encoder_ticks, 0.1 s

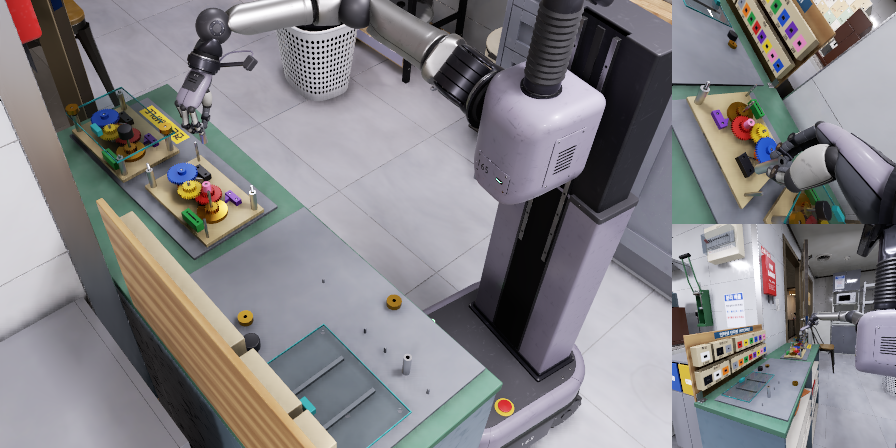R joints 133 78 45 72 -58 -61 -42, 506 -447 137, 0 1 -100, 89 45 0, 5, tips 12 29 104, 20 47 106, 5 47 105, -8 36 47. Torso joints 656. Base. Camera 845 648 1054, -35 -58 -74, -85 52 0
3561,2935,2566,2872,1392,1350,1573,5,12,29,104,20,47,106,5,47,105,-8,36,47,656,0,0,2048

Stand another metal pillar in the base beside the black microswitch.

3488,2895,2566,2748,1480,1355,1464,0,14,39,101,19,40,103,5,43,104,-8,36,47,656,0,0,2048
